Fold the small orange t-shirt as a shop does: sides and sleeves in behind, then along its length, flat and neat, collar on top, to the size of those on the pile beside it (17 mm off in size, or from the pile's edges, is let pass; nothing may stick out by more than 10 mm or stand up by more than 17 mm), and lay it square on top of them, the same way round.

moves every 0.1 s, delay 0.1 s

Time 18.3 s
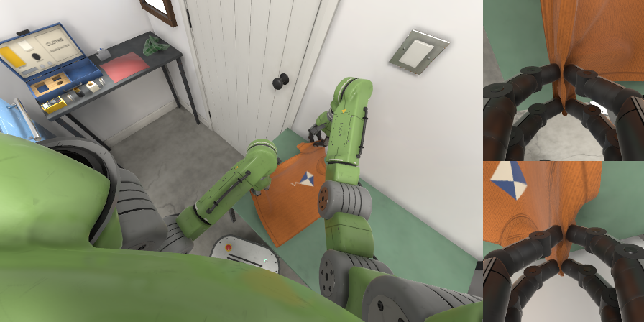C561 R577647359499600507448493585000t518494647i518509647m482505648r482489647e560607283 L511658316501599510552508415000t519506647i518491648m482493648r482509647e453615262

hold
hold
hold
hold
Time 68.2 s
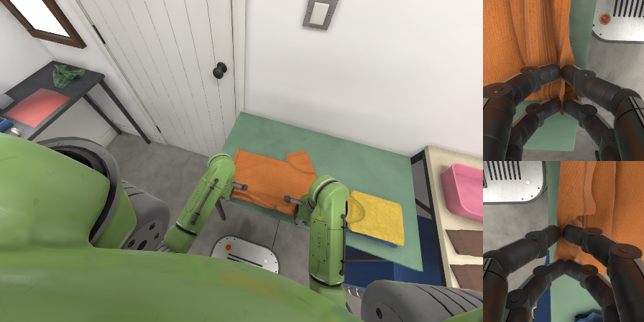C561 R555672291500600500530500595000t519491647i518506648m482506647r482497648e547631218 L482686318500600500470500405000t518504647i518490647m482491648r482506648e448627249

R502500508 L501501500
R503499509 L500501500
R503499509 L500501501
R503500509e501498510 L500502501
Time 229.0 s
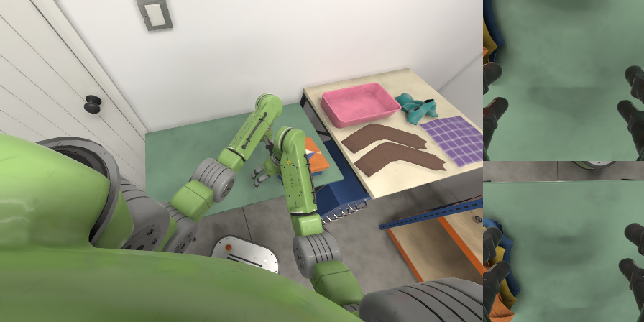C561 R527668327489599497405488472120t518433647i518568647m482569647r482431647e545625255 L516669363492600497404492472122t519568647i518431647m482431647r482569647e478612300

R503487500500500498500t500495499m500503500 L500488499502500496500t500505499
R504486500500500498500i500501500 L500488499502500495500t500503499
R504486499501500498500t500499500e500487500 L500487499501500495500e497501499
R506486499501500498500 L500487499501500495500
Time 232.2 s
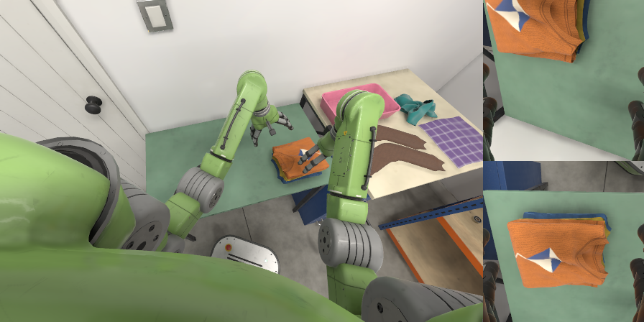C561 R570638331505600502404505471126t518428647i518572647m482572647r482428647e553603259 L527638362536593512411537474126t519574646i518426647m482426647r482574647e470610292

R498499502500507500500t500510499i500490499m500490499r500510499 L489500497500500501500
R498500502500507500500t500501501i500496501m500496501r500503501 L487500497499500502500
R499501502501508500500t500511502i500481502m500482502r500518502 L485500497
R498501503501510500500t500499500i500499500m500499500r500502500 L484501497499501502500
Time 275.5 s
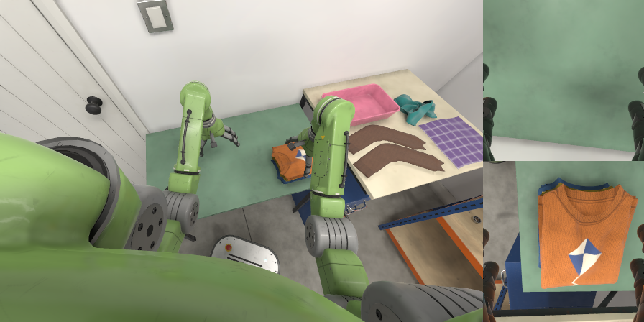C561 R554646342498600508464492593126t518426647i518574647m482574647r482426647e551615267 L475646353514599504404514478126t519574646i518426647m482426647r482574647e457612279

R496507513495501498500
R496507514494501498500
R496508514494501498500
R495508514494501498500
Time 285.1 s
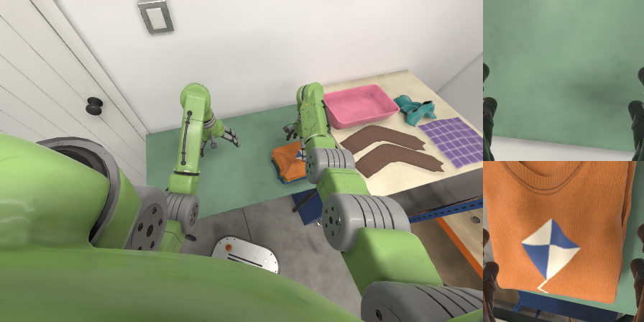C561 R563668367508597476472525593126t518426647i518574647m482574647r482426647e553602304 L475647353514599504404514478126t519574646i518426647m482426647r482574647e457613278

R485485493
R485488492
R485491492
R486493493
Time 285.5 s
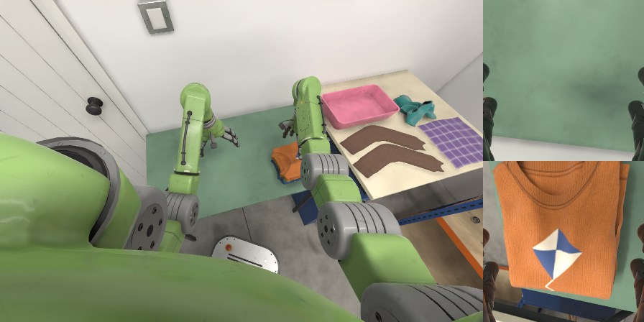C561 R557662365508597477471524593126t518426647i518574647m482574647r482426647e550605301 L475647353514599504404514478126t519574646i518426647m482426647r482574647e457613279

R486494493
R487496493
R488497493
R490497494
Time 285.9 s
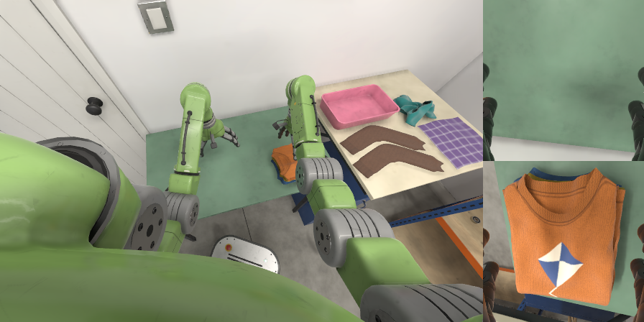C561 R551660362508597476472525593126t518426647i518574647m482574647r482426647e547607300 L475647353514599504404514478126t519574646i518426647m482426647r482574647e457613279

R492499495
R496499496
hold
hold
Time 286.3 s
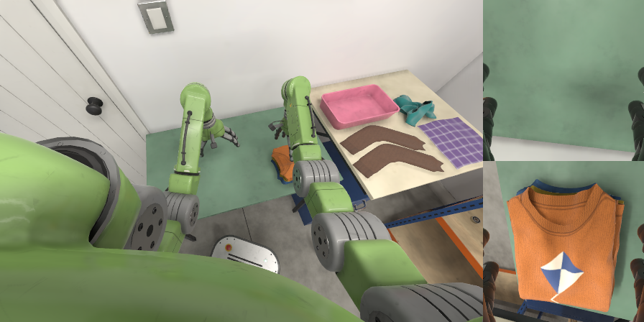C561 R548660361508597476472525593126t518426647i518574647m482574647r482426647e546607299 L475647353514599504404514478126t519574646i518426647m482426647r482574647e457613279

hold
R500496497501500500500
R500493495502500500500
R501492494503499501500
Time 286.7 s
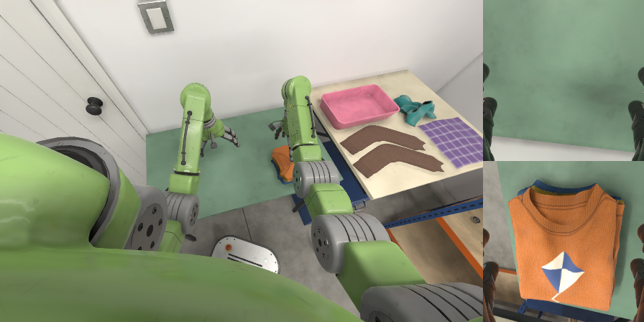C561 R548659360508597478472524593126t518426647i518574647m482574647r482426647e546608297 L475647353514599504404514478126t519574646i518426647m482426647r482574647e457613279

R501491493504499502500
R502489491504499502500
R502488490504499501500
R501488489504499501500
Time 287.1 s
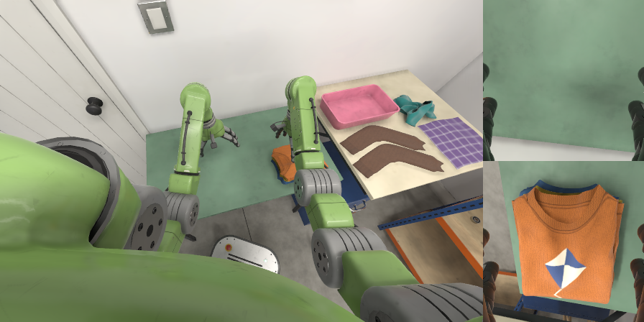C561 R548655358506599484470517594126t518426647i518574647m482574647r482426647e547609292 L475647353514599504404514478126t519574646i518426647m482426647r482574647e457613279

R501488488504499502500
R502488488505499502500
R503488487506499502500
R503489486506499502500
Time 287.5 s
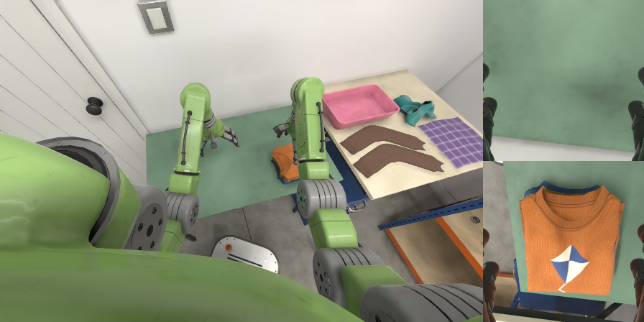C561 R549650353503600493468508594126t518426647i518574647m482574647r482426647e548610284 L475647353514599504404514478126t519574646i518426647m482426647r482574647e457613279

R503490485505499502500
R504491485505499502500
R504492485506499503500
R504493484506498503500
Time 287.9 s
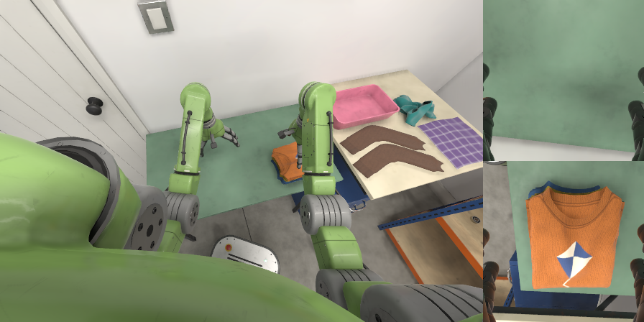C561 R550646347500600503466497594126t518426647i518574647m482574647r482426647e549613275 L475647353514599504404514478126t519574646i518426647m482426647r482574647e457613279

R504493484505498502500
R504494484505499501500
R503495485505499501500
R503496487504499502500
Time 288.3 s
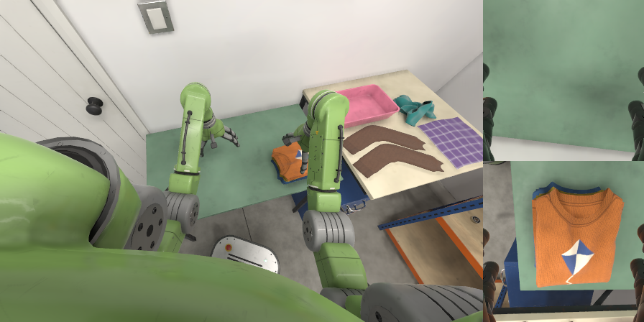C561 R552643341497599511464488593126t518426647i518574647m482574647r482426647e550617266 L475647353514599504404514478126t519574646i518426647m482426647r482574647e457613279

R503497488504499502500
R503498490503499501500
R502498491502499500500
R501498495
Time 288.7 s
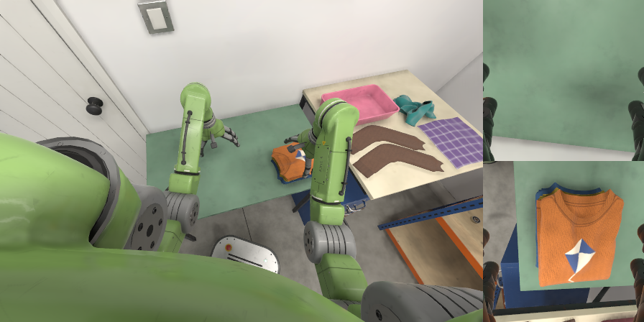C561 R553642337495599516463483591126t518426647i518574647m482574647r482426647e550619261 L475647353514599504404514478126t519574646i518426647m482426647r482574647e457613279

hold
hold
hold
hold
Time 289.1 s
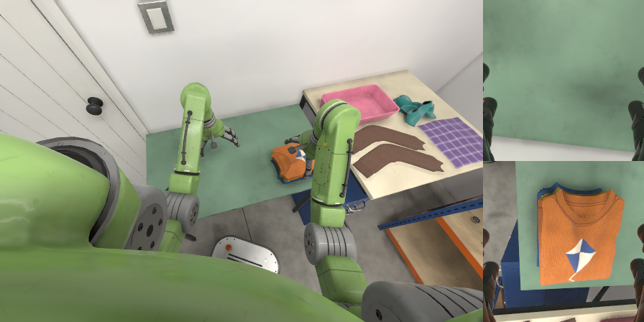C561 R553642337495599516463483591126t518426647i518574647m482574647r482426647e551619260 L475647353514599504404514478126t519574646i518426647m482426647r482574647e457613279

hold
R500500499
hold
hold
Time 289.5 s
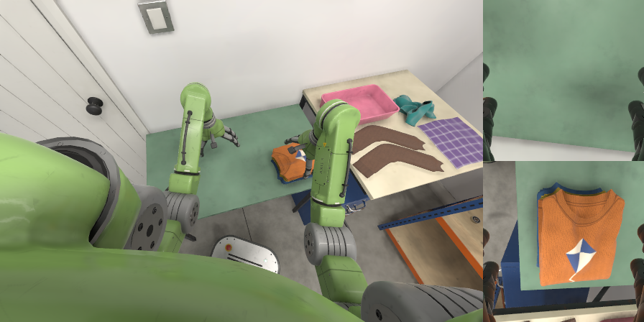C561 R553642337495599516463483591126t518426647i518574647m482574647r482426647e551619261 L475647353514599504404514478126t519574646i518426647m482426647r482574647e457613279

hold
hold
hold
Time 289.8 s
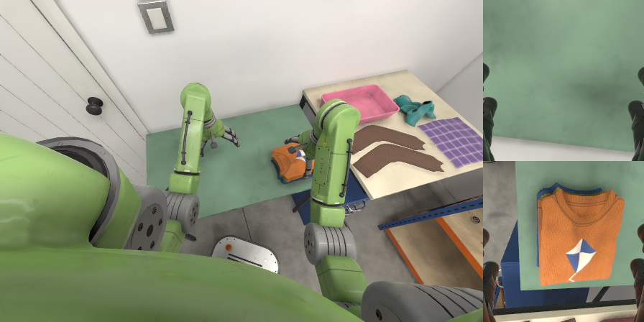C561 R553642337495599516463483591126t518426647i518574647m482574647r482426647e551619260 L475647353514599504404514478126t519574646i518426647m482426647r482574647e457613279

hold
hold
hold
hold
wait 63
done
